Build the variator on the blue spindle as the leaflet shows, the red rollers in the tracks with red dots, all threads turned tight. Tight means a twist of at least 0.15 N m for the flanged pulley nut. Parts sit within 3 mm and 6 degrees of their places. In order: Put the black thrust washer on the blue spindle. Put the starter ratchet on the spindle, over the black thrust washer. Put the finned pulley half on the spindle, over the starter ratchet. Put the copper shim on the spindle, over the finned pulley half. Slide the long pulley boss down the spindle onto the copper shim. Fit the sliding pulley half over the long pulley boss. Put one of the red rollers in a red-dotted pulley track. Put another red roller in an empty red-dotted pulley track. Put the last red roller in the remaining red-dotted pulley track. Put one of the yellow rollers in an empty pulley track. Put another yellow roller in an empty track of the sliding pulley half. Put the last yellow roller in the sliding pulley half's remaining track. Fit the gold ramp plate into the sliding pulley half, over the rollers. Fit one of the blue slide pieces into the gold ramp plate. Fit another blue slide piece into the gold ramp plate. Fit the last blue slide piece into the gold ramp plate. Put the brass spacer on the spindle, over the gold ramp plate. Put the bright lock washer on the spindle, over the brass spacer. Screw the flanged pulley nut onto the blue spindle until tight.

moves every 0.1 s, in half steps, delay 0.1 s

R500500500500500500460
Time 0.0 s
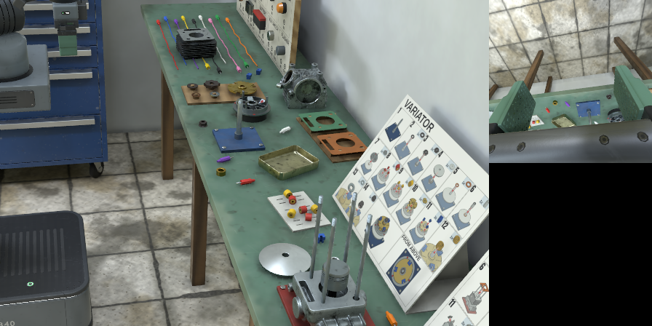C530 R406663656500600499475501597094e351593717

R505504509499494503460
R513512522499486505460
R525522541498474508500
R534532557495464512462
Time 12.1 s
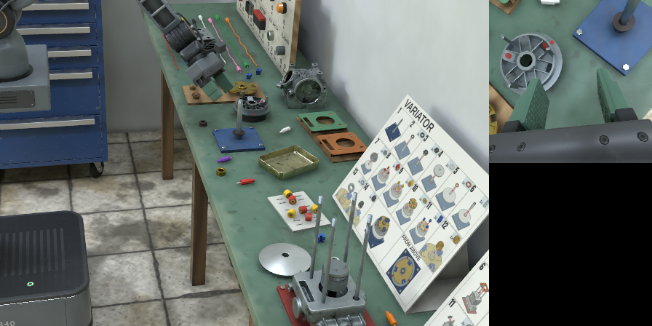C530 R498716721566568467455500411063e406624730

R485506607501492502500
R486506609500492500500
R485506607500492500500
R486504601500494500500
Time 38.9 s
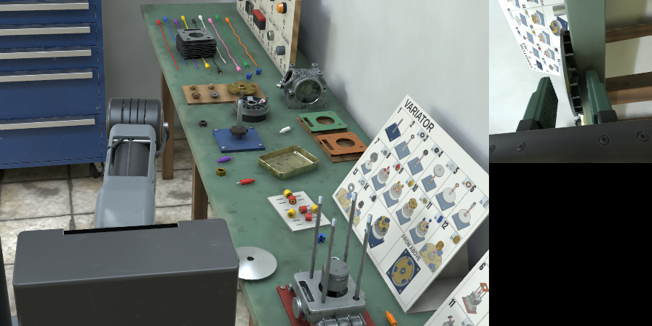C530 R510734550597501524499600500036e462651534

R500500500500500500464
hold
hold
hold
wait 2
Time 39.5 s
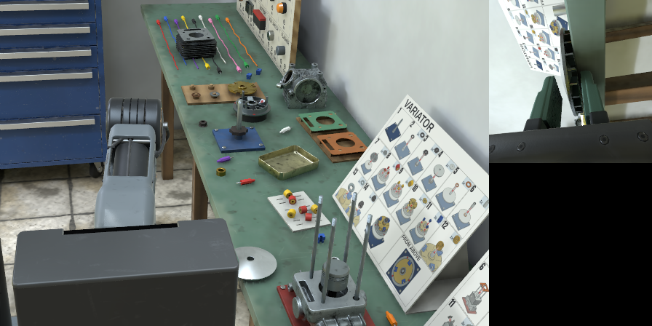C530 R510734550597501524499600500021e462651534

hold
hold
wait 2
R500486500
R499470498
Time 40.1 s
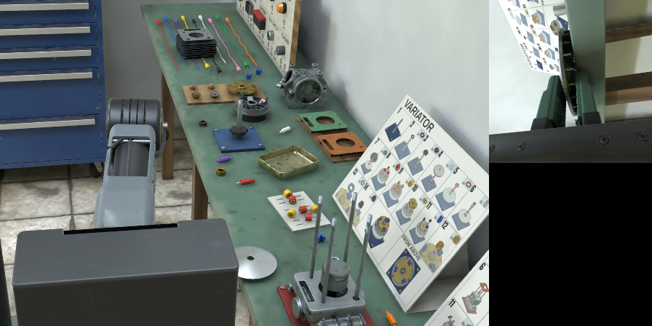C530 R510734550597500524500600500016e462651534

R495464487
R490464476501500497500
R483468464
R481474456
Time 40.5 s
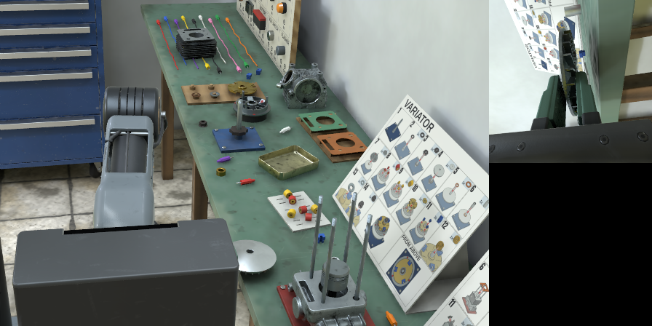C530 R509728547597501525499600500016e461644532

R484482461
R489488474
R495494487
hold
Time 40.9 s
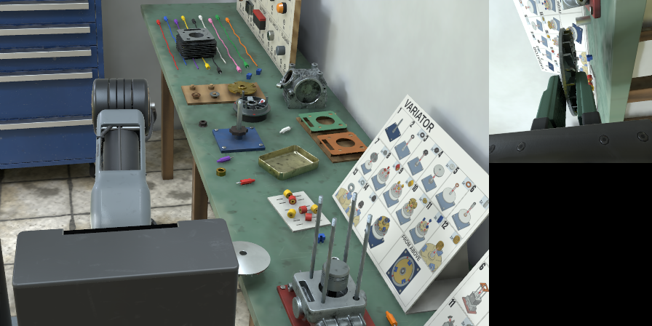C530 R505723539597500525500600500016e457640530

hold
hold
B502500500
B507500500
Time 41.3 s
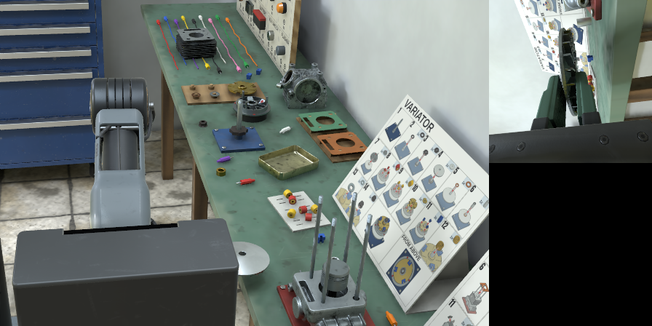C530 R505723539597500525500600500016e456639530

B515500500
B523500500
B531500500
B538500500
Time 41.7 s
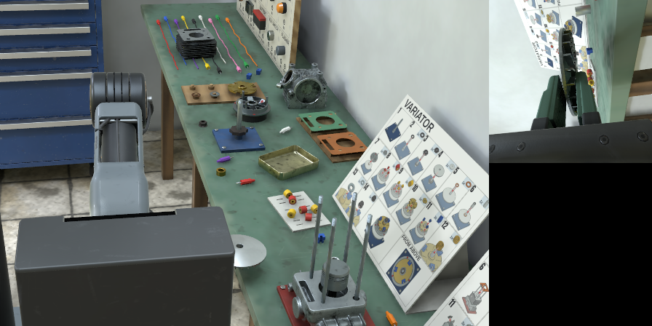C530 R504723546597500525500600500016e455639536

B545500500
B551500500
B556500501
B560500501
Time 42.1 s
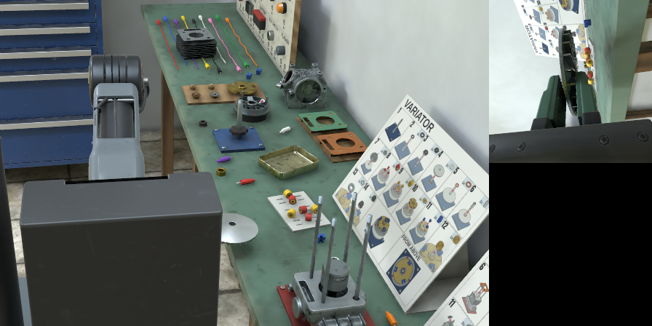C530 R500723564597500525500600500016e451639555

B564500501
B566500501
B568500501
B570500502
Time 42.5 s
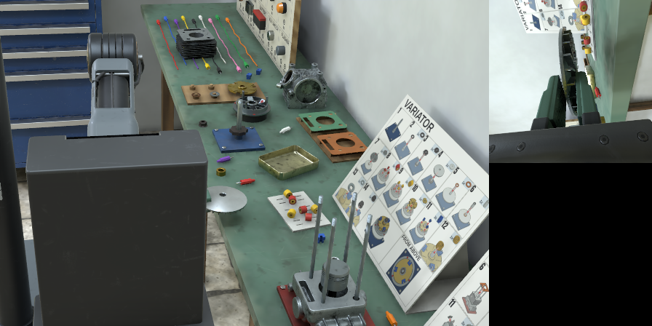C530 R493723595597500525500600500016e445639582

B570500502
B568500502
B566500501
B564500501
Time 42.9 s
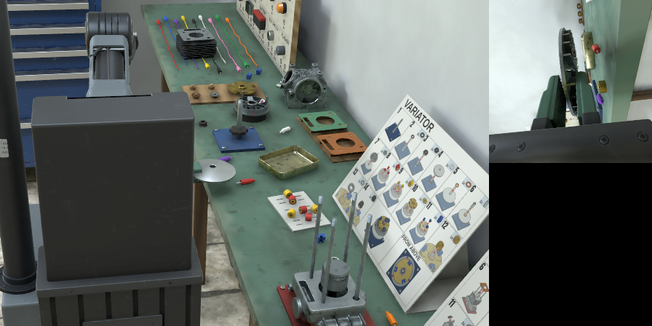C530 R486723625597500526500600500016e438639612

B560500501
B555500501
R501498497 B549500501
B543500501
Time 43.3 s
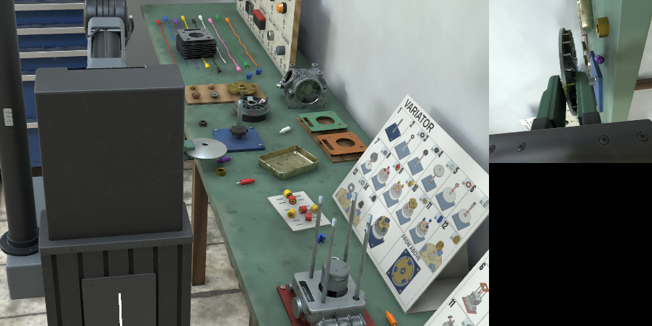C530 R481723651597500526500600500016e432639638

B537500501
B530500500
B523500500
B515500500
